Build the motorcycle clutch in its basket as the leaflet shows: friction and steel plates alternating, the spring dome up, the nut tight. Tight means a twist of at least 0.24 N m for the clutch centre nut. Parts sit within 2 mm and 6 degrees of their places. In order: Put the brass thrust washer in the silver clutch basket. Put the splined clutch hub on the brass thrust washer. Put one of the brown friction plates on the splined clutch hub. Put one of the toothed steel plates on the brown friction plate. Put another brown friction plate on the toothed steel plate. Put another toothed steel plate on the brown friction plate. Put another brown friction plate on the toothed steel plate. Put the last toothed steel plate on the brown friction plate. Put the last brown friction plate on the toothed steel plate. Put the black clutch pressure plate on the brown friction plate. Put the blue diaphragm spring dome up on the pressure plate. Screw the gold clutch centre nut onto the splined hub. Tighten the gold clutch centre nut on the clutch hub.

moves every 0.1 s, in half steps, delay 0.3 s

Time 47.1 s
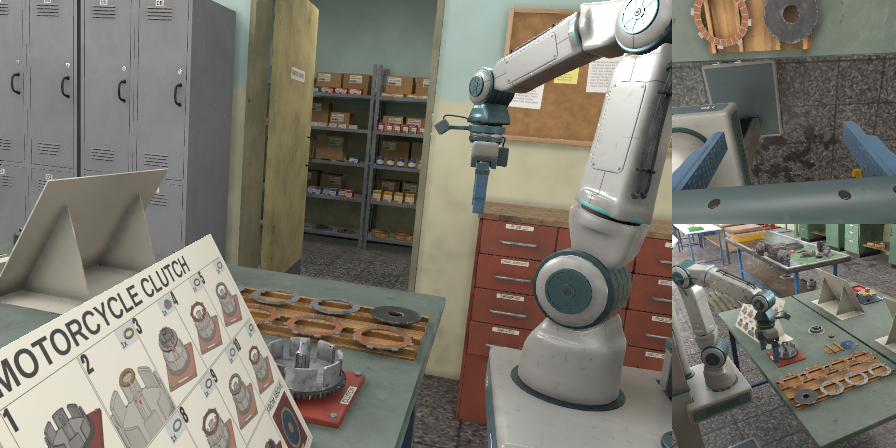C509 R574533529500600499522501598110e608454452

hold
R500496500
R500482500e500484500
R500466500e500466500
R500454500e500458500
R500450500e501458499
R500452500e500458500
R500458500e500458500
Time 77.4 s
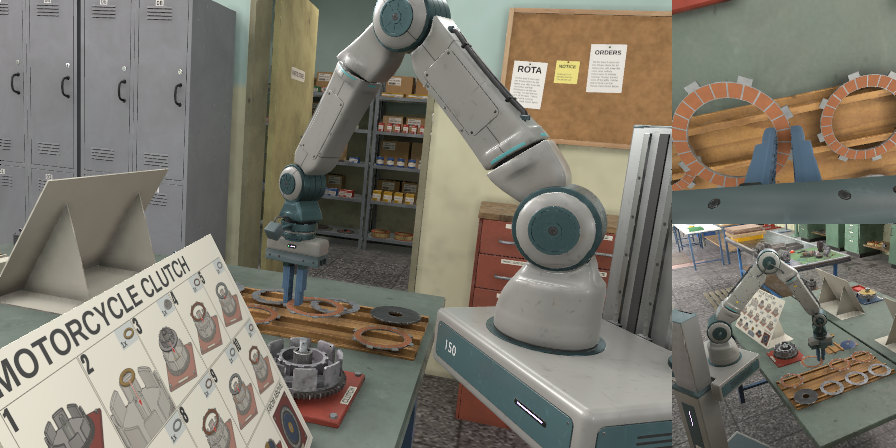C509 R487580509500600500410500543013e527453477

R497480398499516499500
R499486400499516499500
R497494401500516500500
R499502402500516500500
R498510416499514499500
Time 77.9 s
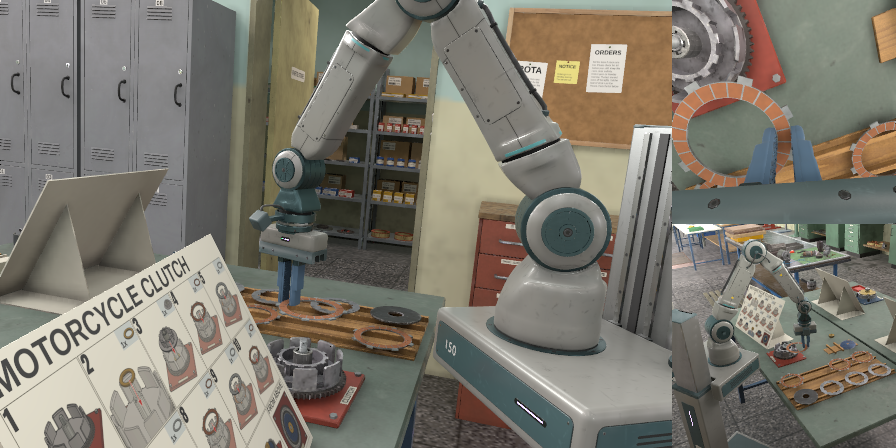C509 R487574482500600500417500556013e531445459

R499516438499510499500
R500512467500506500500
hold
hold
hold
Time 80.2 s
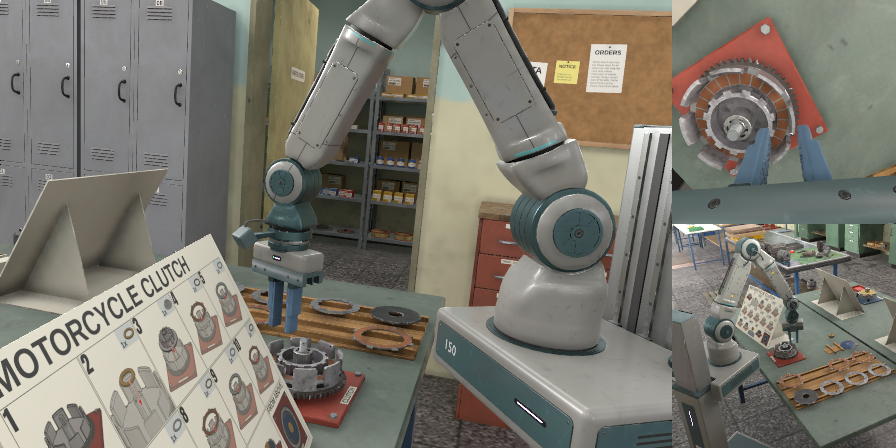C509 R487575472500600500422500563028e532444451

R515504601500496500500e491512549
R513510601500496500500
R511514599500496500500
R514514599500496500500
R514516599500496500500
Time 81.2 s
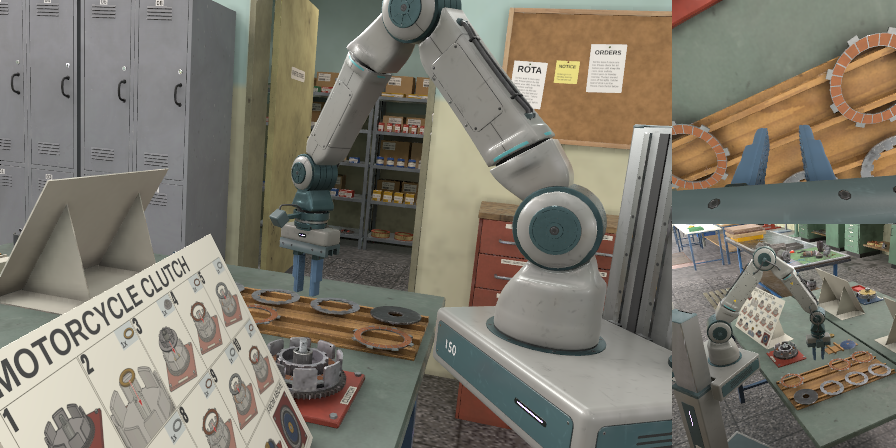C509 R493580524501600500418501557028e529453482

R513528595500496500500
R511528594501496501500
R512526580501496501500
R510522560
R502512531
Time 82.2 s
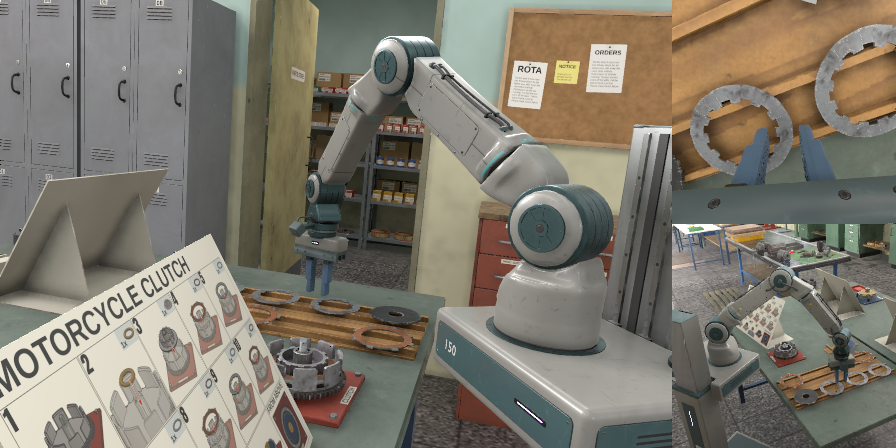C509 R498590559500600500415500553028e528470505

R499526501
R500518500
R500510500
hold
R500502500
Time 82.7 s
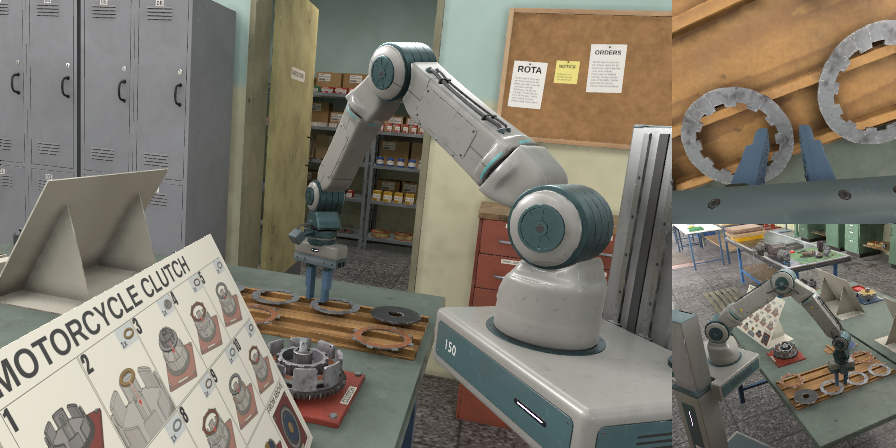C509 R498595559500600500415500553028e527473507

R500502500500498500472
hold
hold
hold
hold
hold
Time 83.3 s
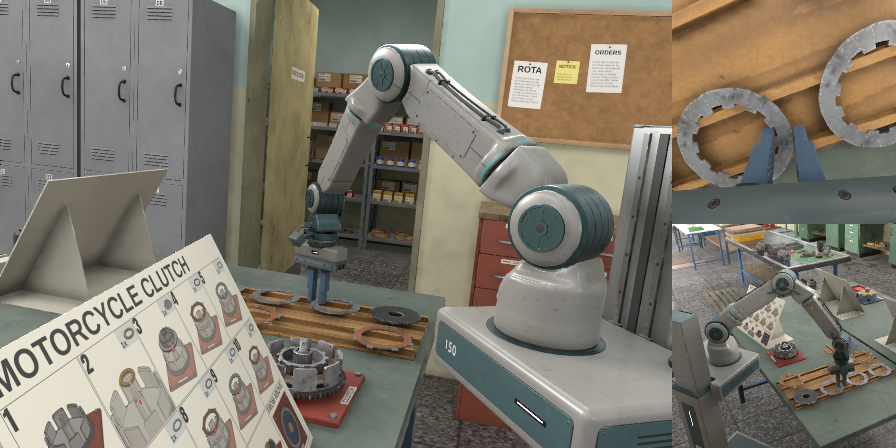C509 R498595559500600500415500552017e527473507

R500476500
R499450493500502500500
R496444460500504500500
R491454423500506500500
R487464405500506500500
R487470402499508499500e494456429
R487474402499508499500
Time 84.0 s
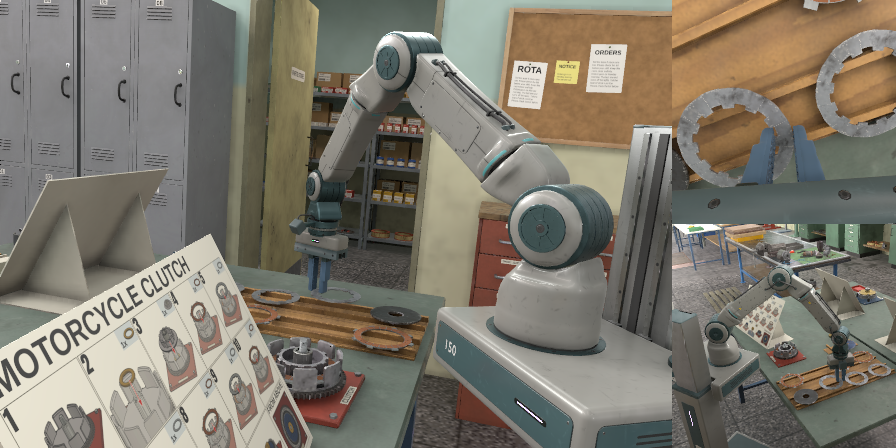C509 R497585551499600500416499554017e529464499

R486476401499506499500
R487478402500506500500
R489480401500508500500
R487482399499508499500
R487486399499506499500
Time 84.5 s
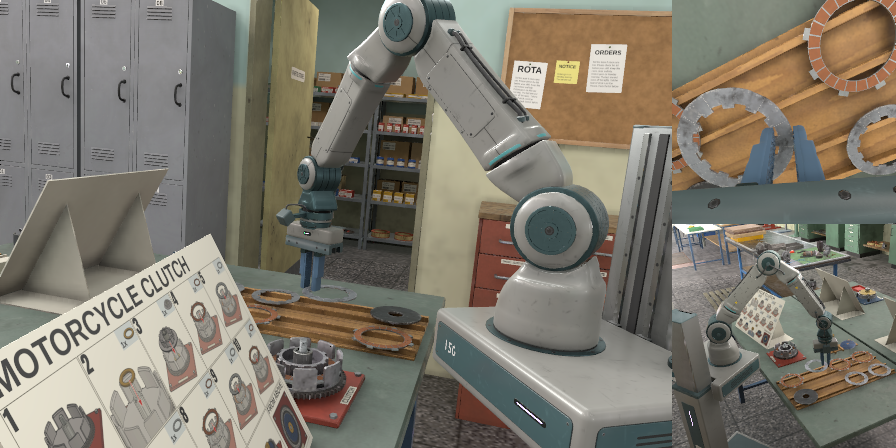C509 R493578524499600500420499560017e530452480

R487488399499506499500
R487488399500508500500
R487492399500508500500
R487496399499508499500
R486500398497506500500
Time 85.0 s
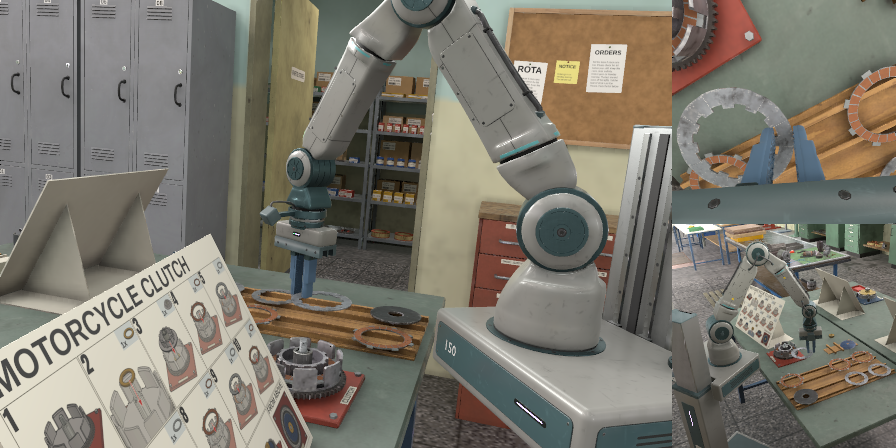C509 R490574496500600501425499566017e532446464

R486504401499506501500
R490510416500506500500
R493512438499504499500
R495508466
hold
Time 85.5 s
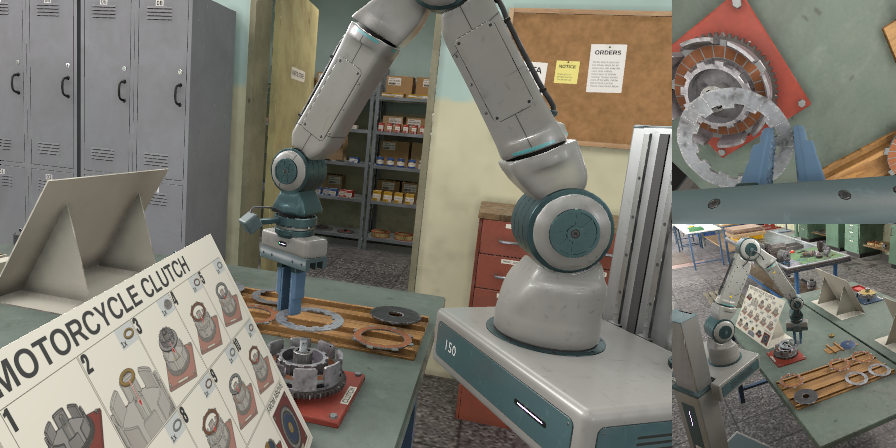C509 R487575472500600500429499570017e532444450

hold
hold
R501520501
R501538501
R500534500
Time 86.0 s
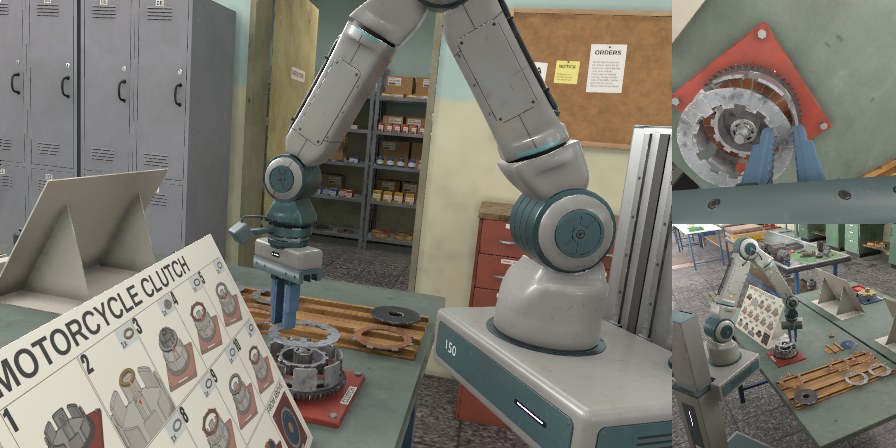C509 R486576465500600500429500571017e531445448

R500520500500500500510e482512495
R501508501501500501507
hold
R500500500
hold
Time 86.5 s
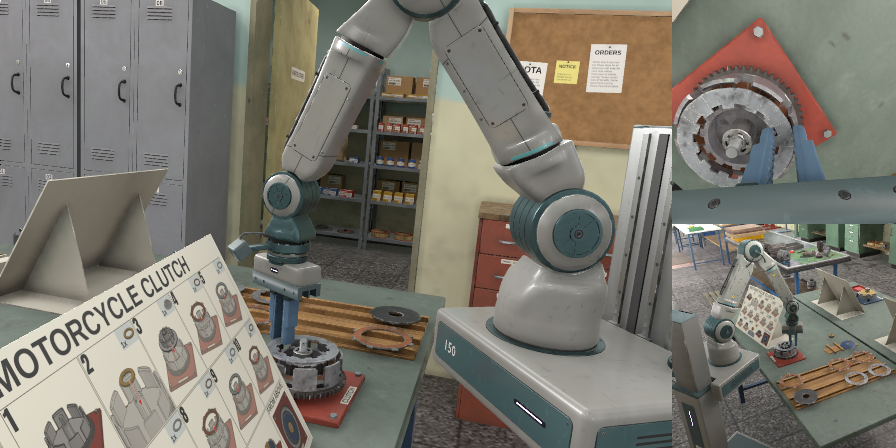C509 R486583466500600500429500571024e526448448

hold
R500474500
R503450506500500500505
R524452535500494500500
R546472566499488499500
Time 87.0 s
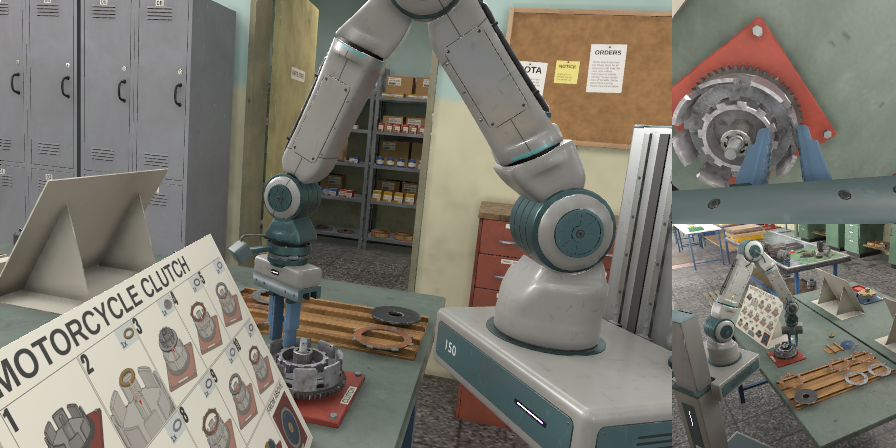C509 R486579466500600500429499571024e528447448

R555492585499486499500
R555508588500486500500
R554518584501486499500
R556524582501486499500
R556528582500486500500
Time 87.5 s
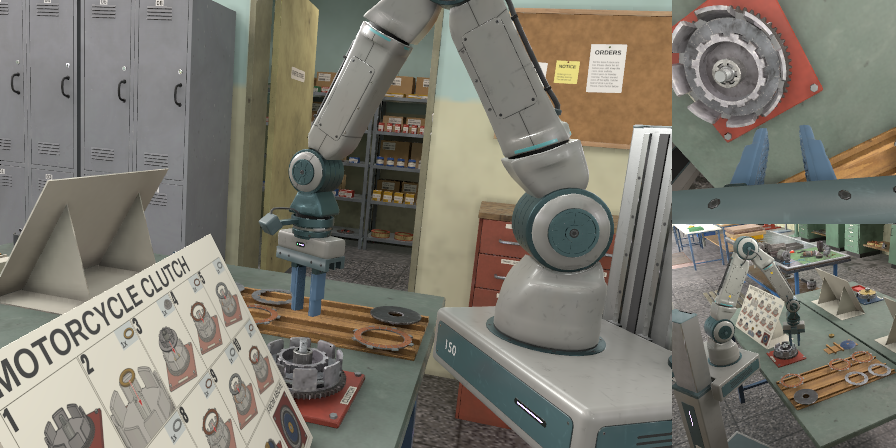C509 R497575482500600500423500564029e537442458

R556532582500486500500
R554536581500486500500
R551538578500486500500
R543536566503488500500
R532530549503490500500
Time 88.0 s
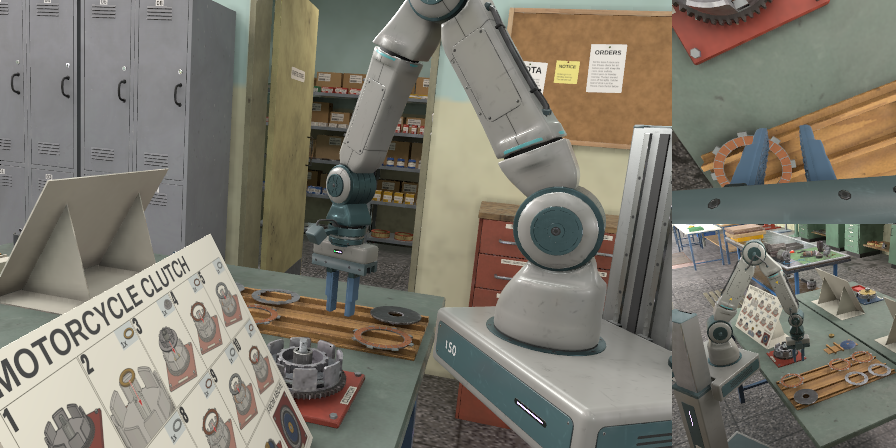C509 R514584507500600499414500551029e538446477

R518516525
hold
R500500500500500500500
hold
hold
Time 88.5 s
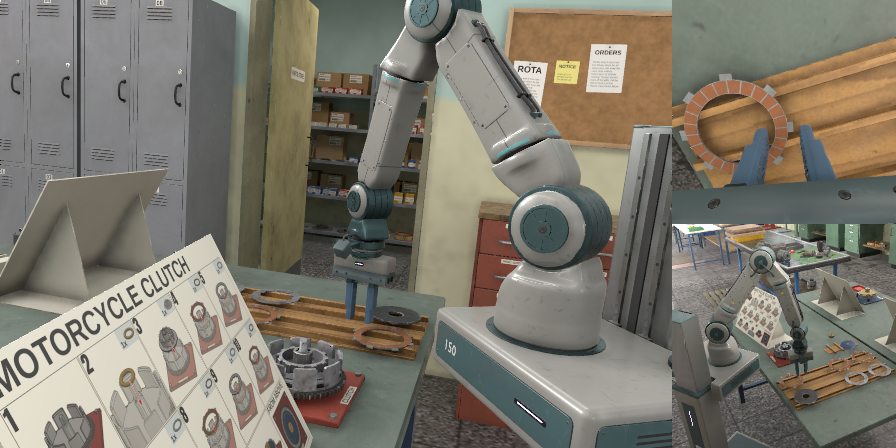C509 R520589516500600500411500546029e539450488

R500516497
R499530496
R499530499
R500518500
R501510499
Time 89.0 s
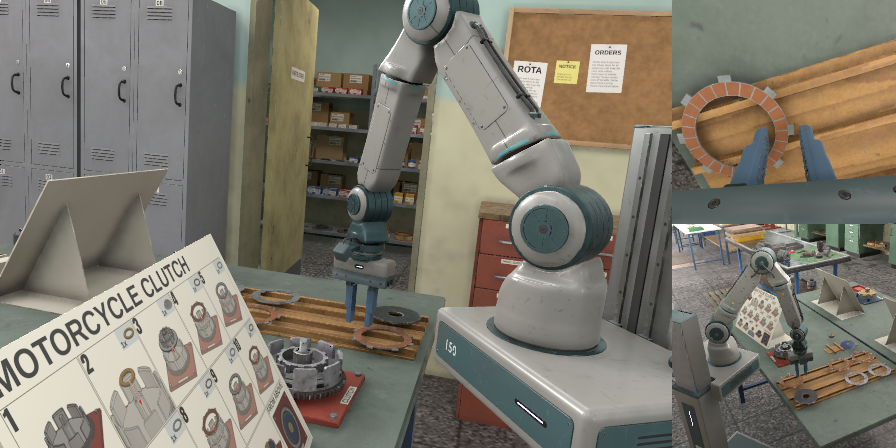C509 R519594515500600500411500546029e537452490

hold
hold
R500500500500500500471
hold
hold
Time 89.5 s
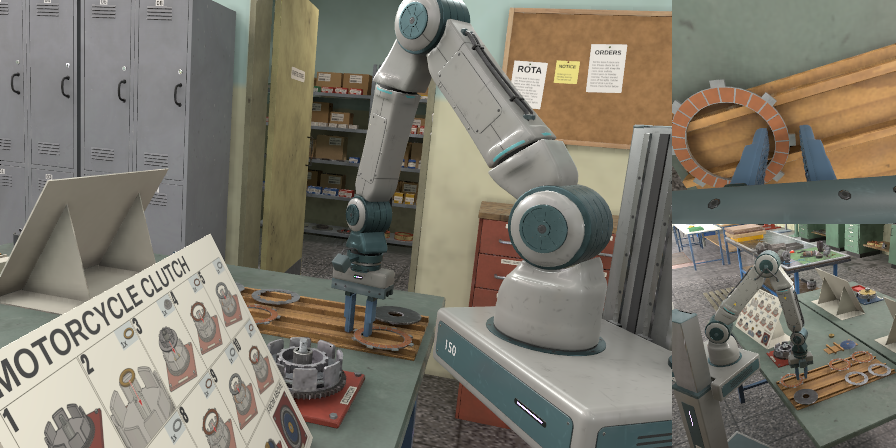C509 R519596515500600500411500546029e536454492

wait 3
R500474500
R496448496500502500500
R481438471500510500500e511460432
R465442448500520500500
R453450432500524500500
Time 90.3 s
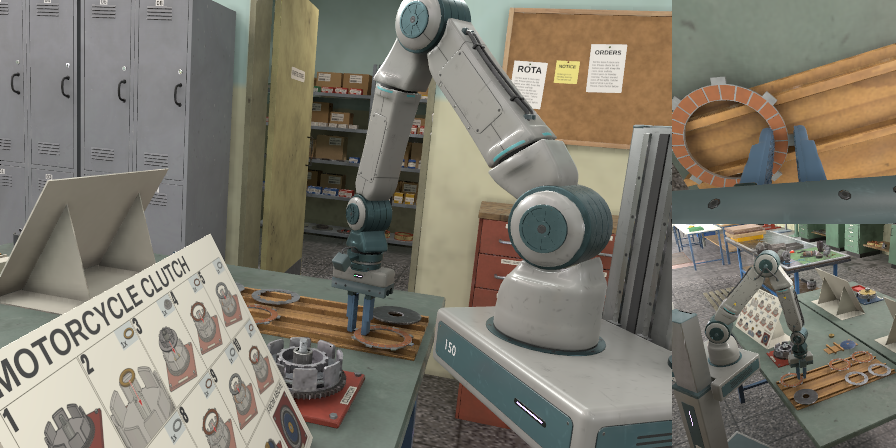C509 R519590515500600500412500547019e539450488

R450458426500526500500
R450468424499526499500
R449474422499524499500
R446480422500524500500
R444486421499526501500
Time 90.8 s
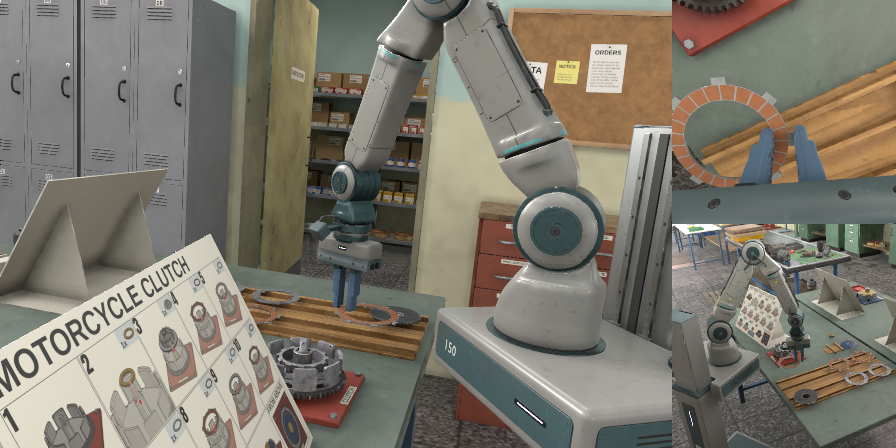C509 R509578499500600500422499563019e538443466

R444494418499526501500
R447502421500524500500
R457510434500520500500
R468514451499516501500
R481510474
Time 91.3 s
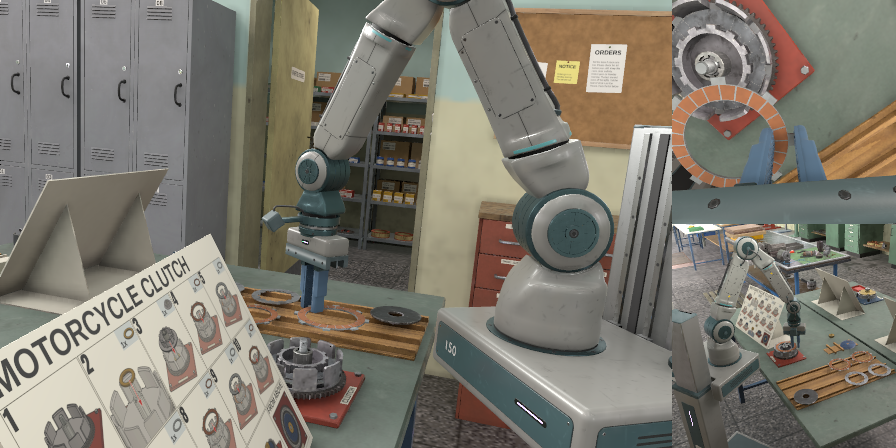C509 R494574478500600500439500580019e535443451

hold
R500500500500500500500
hold
hold
R501518499
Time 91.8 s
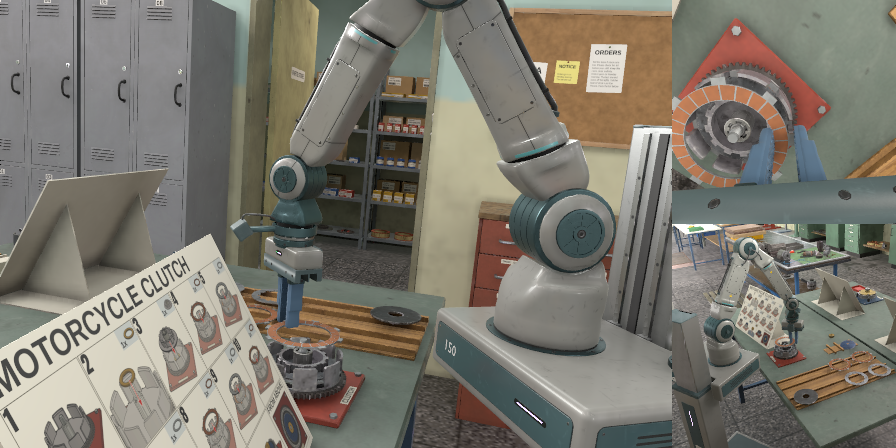C509 R488577469500600500447500585019e531445448

R501536499
R500534500
R500520500500502500510
R501508501500502500507
hold
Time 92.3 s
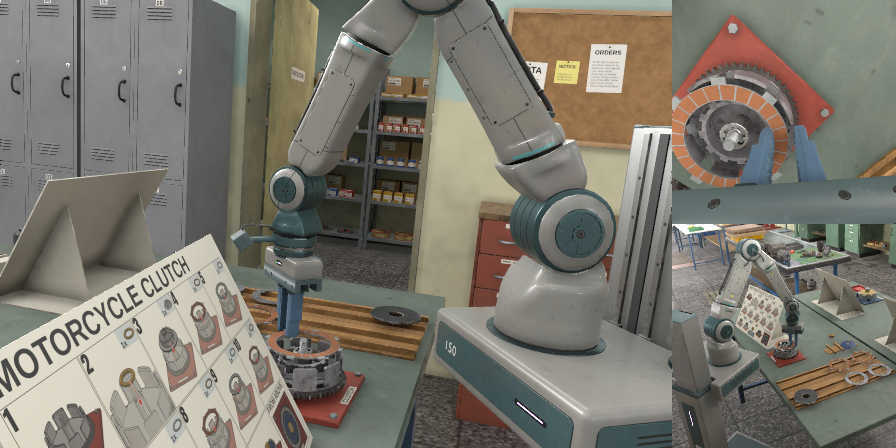C509 R488582469500600500447500585019e527448449

hold
hold
hold
R500474500
R500450503500502500503
R499454520500514500500
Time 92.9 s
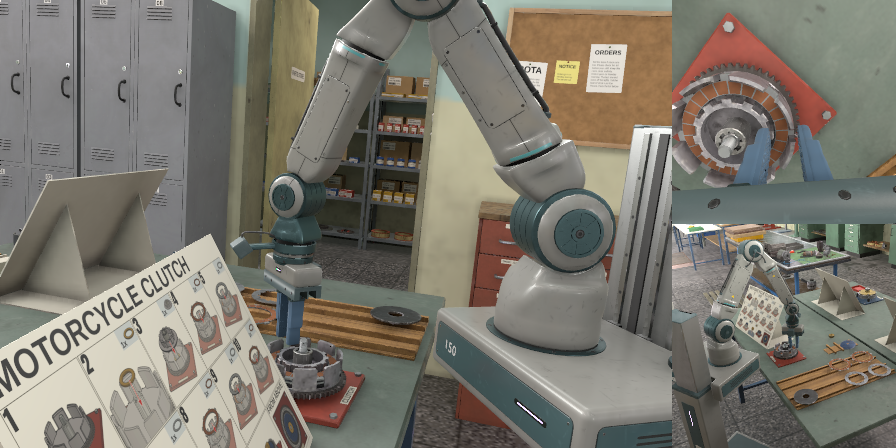C509 R488583469500600500448500585026e526448449

R499474540500528500500
R498488551500536500500
R500492552500536500500
R500496552500536500500
R497500552500536500500
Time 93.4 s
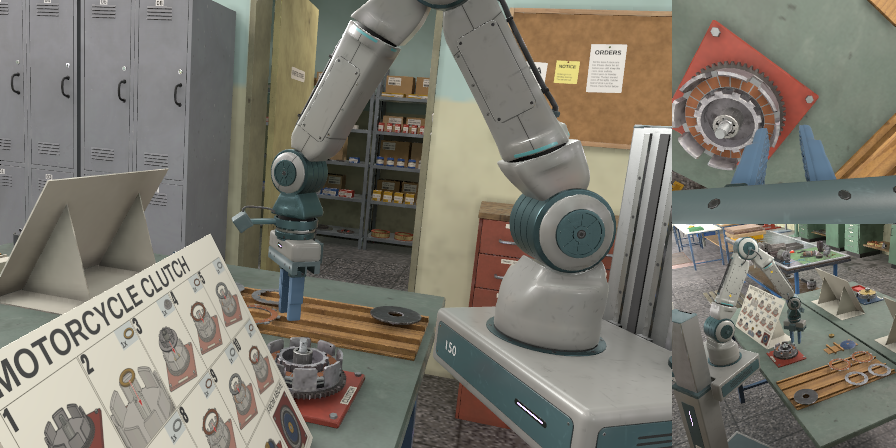C509 R488574477500600500467500595029e532444449

R497502552500536500500e481512509
R500502552500534500500e481512509
R498504551500534500500
R498504554500536500500
R500506552500536500500
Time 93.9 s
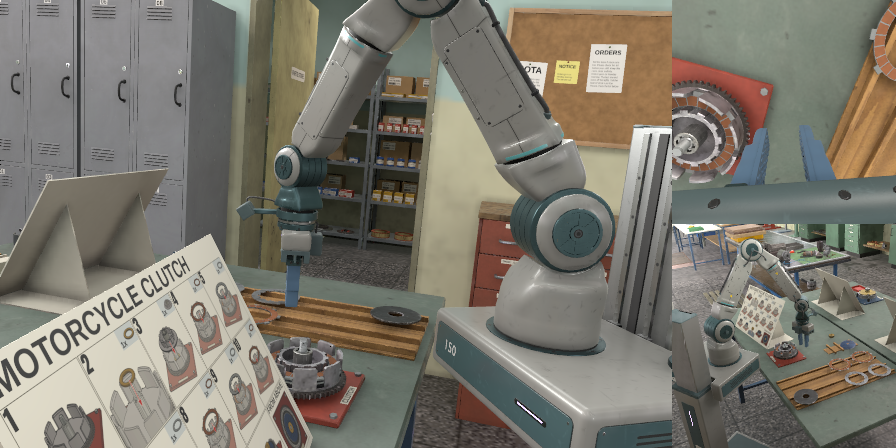C509 R487574492500600500500500600029e528447453

R500506550500536500500
R498506551501536501500
R498508551500536500500
R500508552500534500500
R498508551500534500500
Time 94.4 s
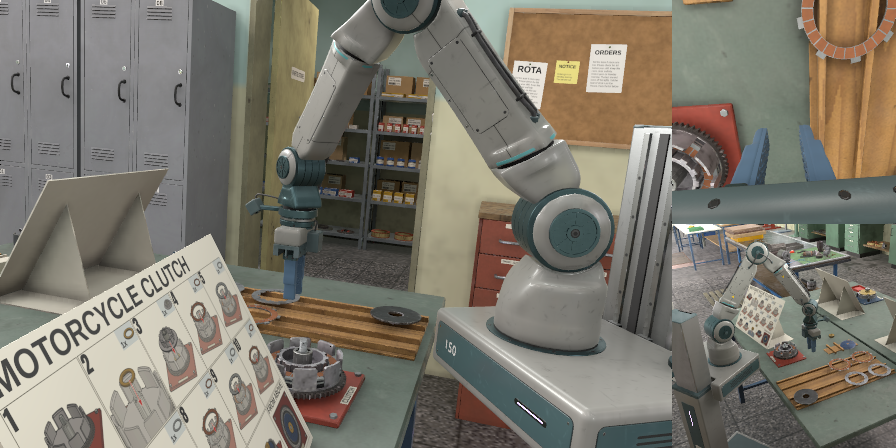C509 R487575504500600500531500595029e523451458

R500510550500536500500
R498510551501536501500
R500510552501536501500
R500510550500536500500
R498512551500534500500
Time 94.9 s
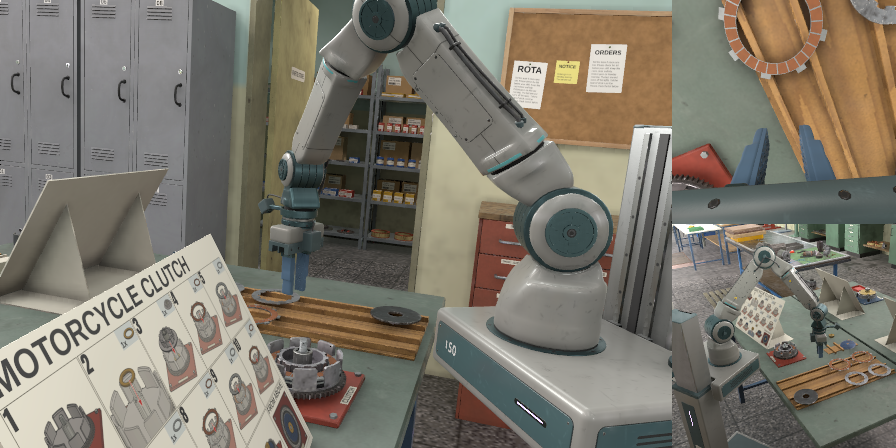C509 R487578520500600500564500577029e517458464

R498512551500534500500
R498512551500536500500
R499512548500536500500e477534519
R500512550501536501500
R500514550501534501500
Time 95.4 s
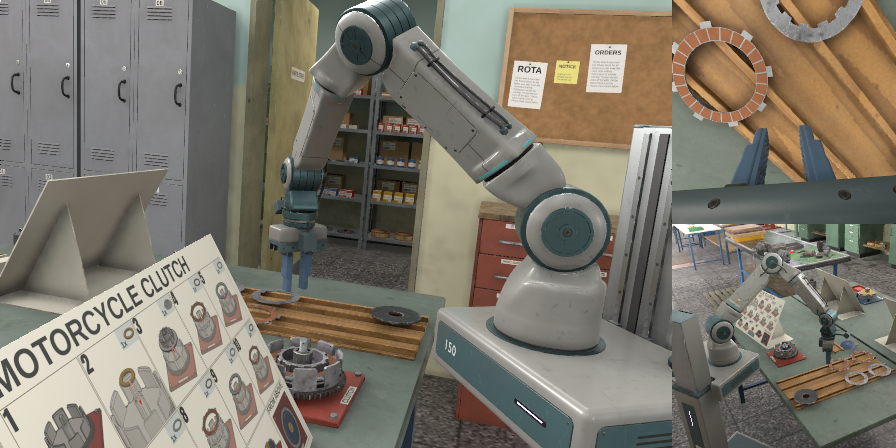C509 R486581534500600500586500551029e511465471

R500514550500534500500
R499514548500536500500
R499516548500536500500
R500516550500536500500
R499516548500536500500
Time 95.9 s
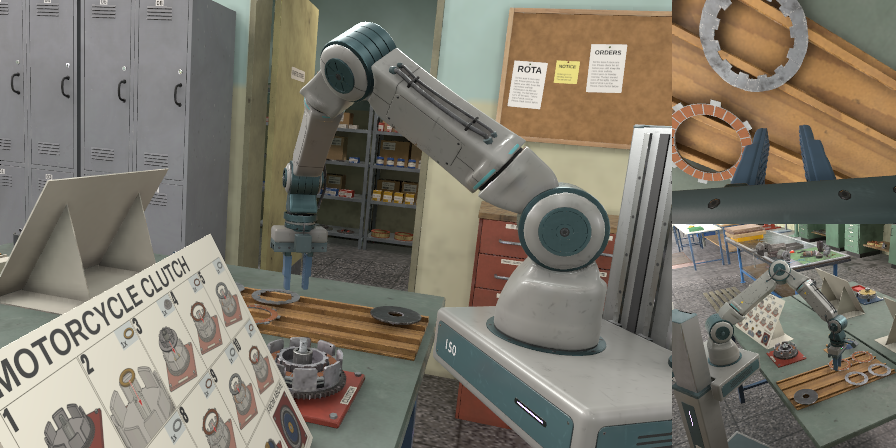C509 R486585547500600500598500519029e506475478

R499516548501534501500
R499514540501528501500
R501512530500522500500
R498508516500512500500
R500502506
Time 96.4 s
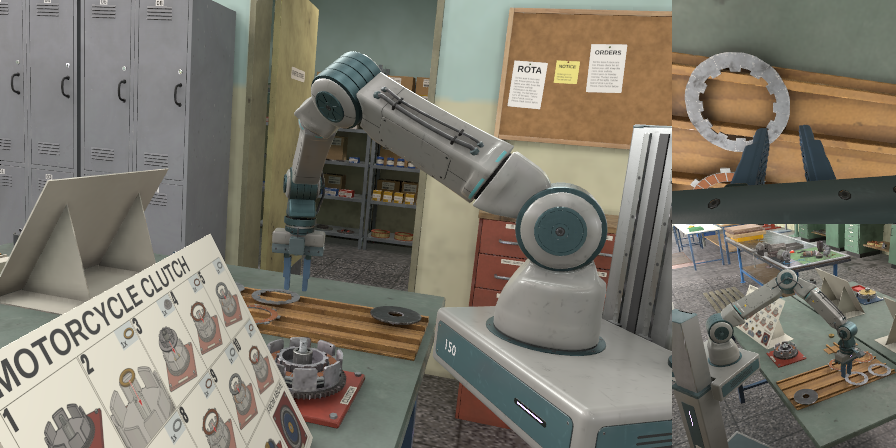C509 R486589559500600500599500489029e504485486

hold
hold
R499514501
R500528503
R503526503
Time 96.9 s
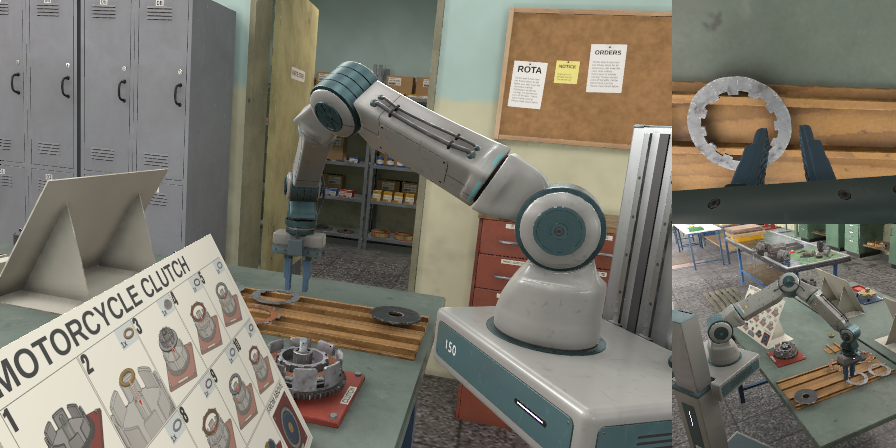C509 R486590561500600500599500485029e504487488

R501516501
R500510500
hold
hold
R501500499500500500472
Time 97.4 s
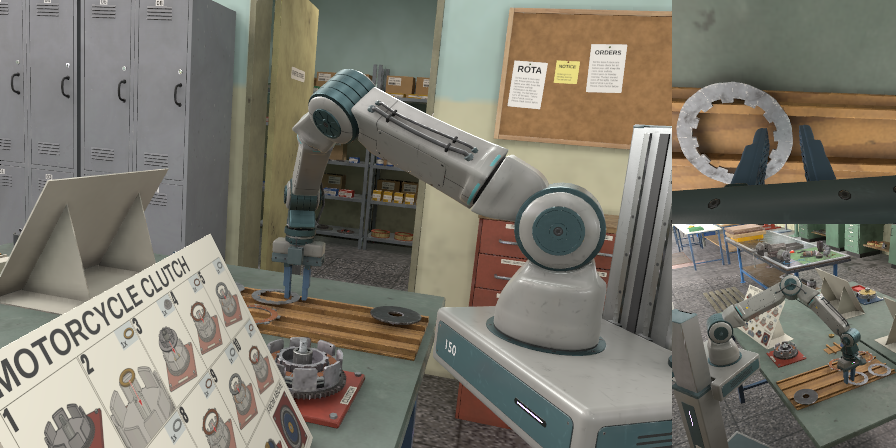C509 R486595561500600500599500485029e503490489

hold
hold
hold
hold
hold
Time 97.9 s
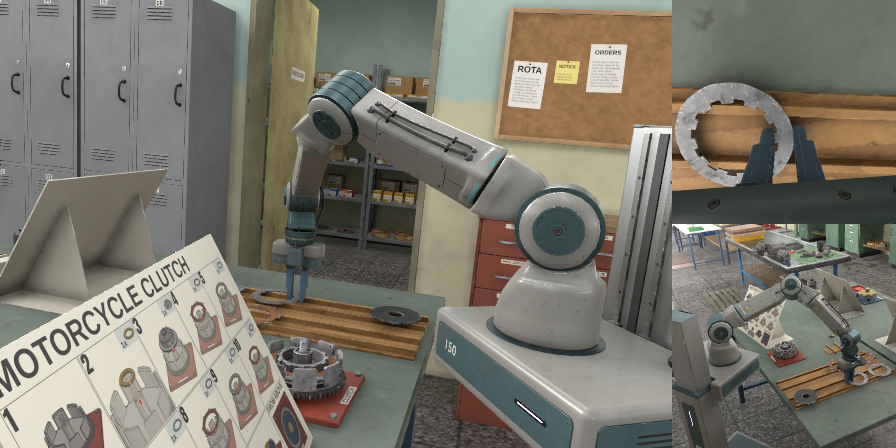C509 R486595561500600500599500485017e503490489

R500474500
R500450494e505470479
R507444461500488500500e506450456
R512454423500476500500e509432437
R517462404500472500500
R519468400500472500500
R519474400500472500500
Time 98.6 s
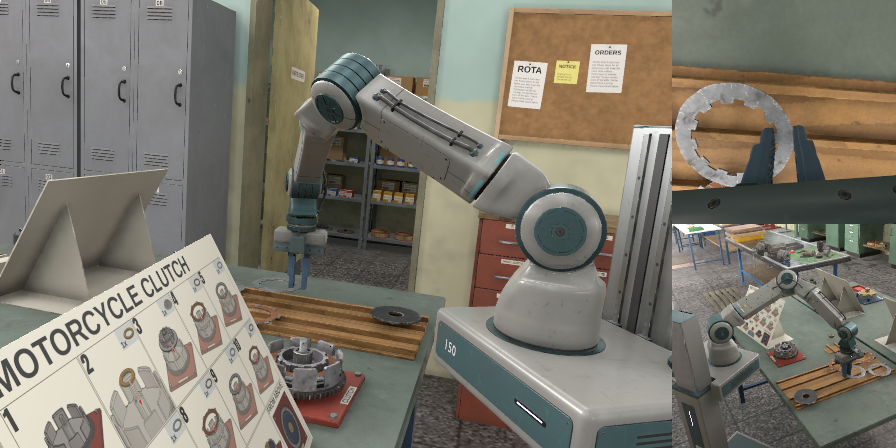C509 R487585553500600500600500494017e505479481

R519478400499472499500
R519480397500472497500
R517480399500472500500
R517482399500472500500e539452439
R519484397499472499500e539458439
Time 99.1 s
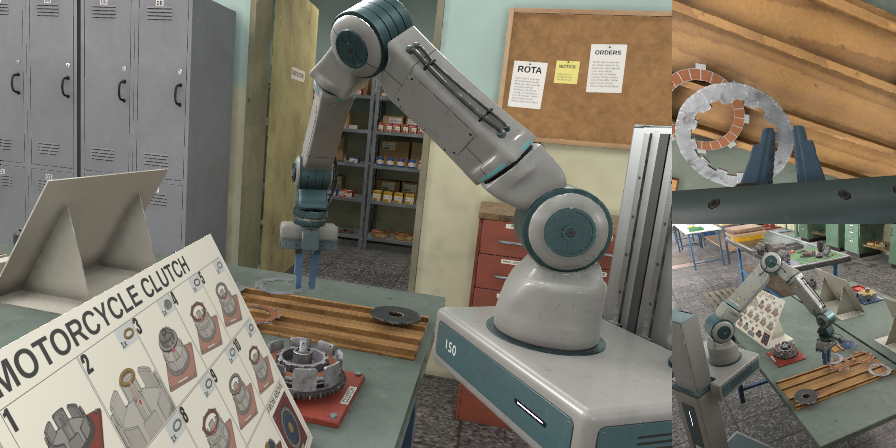C509 R492578525500600500598500521017e513461463

R519488397499472499500
R519490397500472500500
R517492399500470500500
R519494397499470499500
R519500397499472499500
